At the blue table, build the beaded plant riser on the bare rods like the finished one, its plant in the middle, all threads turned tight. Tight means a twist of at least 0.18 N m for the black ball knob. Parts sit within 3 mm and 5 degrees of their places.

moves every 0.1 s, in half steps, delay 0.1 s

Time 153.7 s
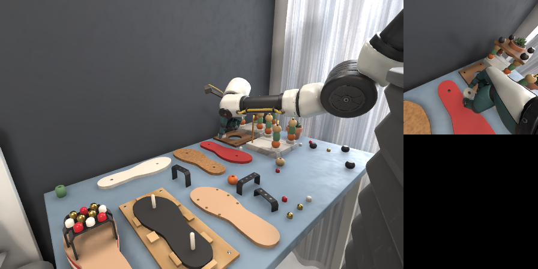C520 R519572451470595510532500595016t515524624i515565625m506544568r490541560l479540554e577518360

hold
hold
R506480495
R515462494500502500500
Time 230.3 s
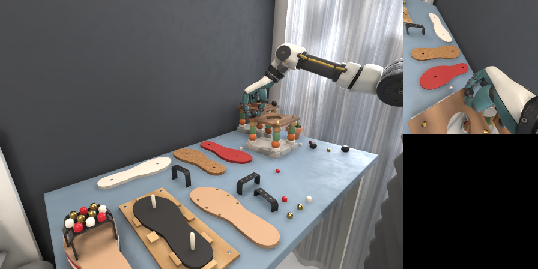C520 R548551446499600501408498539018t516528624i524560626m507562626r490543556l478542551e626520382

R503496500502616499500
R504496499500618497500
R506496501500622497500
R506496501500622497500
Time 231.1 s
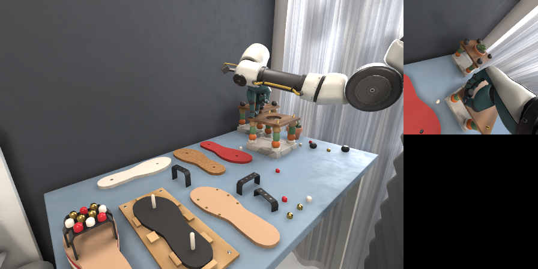C520 R549551447501600500540499592018t516528624i524560626m507562625r490543556l478542551e592517368

R505494496502592499500
R505494496502556499500
R505494496500520500500
hold
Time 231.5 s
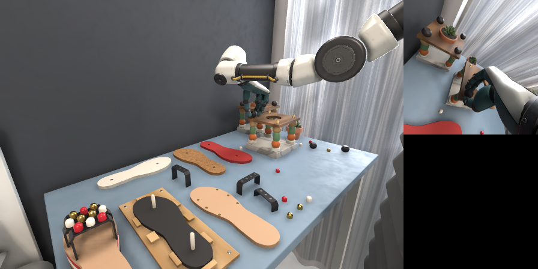C520 R549551447502600500590498543018t516527624i524559626m507561625r490543556l478542551e580503376

hold
R503496498500496500500t500510498i499495498m499496498
R503496498500488500500t500502500i500499500m500499500
R502496496498456501500t500499500i500502500m500502500
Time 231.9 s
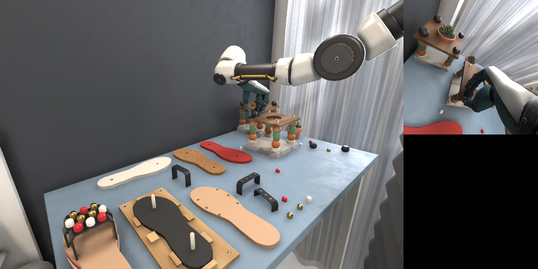C520 R549551447502600500591498540019t516526624i524559626m507561625r490543556l478542551e580503376

R502496496500422503500t500497500i500504500m501504500
R502496496500398503500t499496500i500508500m500508500r500500501l500500501
R500496497501384502500t498497499i500509499m500506500r500498504l500498504
R500496497501380502500t499501500i500506500r500499504l500499503
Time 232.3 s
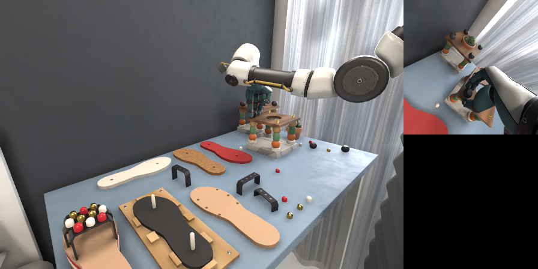C520 R550550446501600500556500583029t516522625i524565626m507567625r490543556l478542551e589514370

R500496497501378502500t499503500i500502500r500498506l501498505
R499494498500380503500l500500503
R499494498500380503500r500500504l500500503
R499494498500382503500t500501500r500500502l500500502
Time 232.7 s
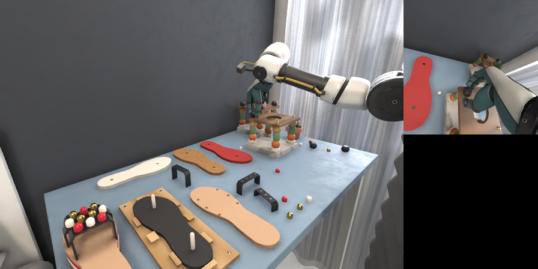C520 R550550446501600500484500599030t515524625i524569626m507568625r490540562l478540556e607524367

R499494496500386503500r500500502
R499494496500388503500r500500502
R499494496500392503500r500500502l501500501
R498494497498394501500
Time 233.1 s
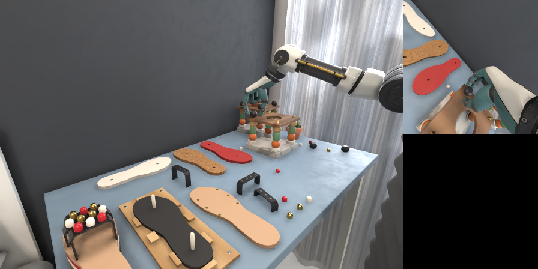C520 R550550446501600501412500548029t515525625i524569626m507568625r490541565l478540558e624522378

R498494497498394501500
R499494498498394501500l500499501
R499494498498396501500
R498492497498402501500
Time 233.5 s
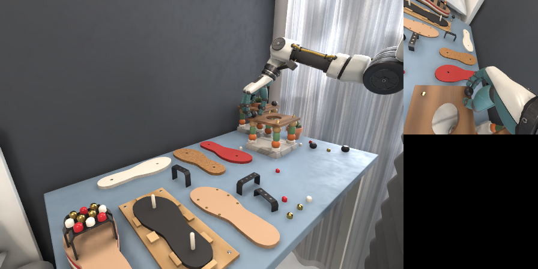C520 R550550446501600501403501475029t515525625i524569626m507569625r490540566l479539559e622512392

R499494496498410501500
R499494496498442501500
hold
hold
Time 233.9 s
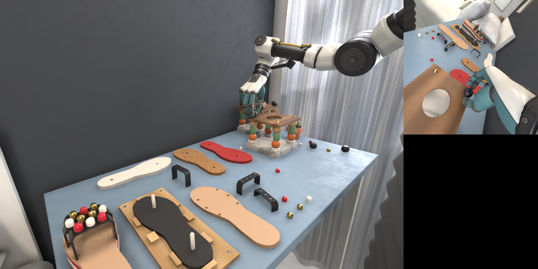C520 R549550446500600500428500431029t515525625i524569626m507569625r490540566l479539560e606501398

hold
hold
R500496497500504500500t500506500i499494500m500495500
R500496497500512500500
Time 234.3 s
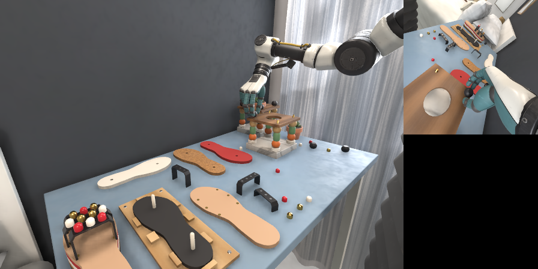C520 R549550446500600500428500431029t515525625i524569626m507569625r490540566l479539560e606500398

R500496497502542499500t500502500i500498500m500499500
R503496498502574499500t500510497i500495498m499496498r500500499l500501499
R503498498501594502500t502518494i499491497m499492497r500500497l501500497
R502498496501602502500t502520493i498490497m499490496
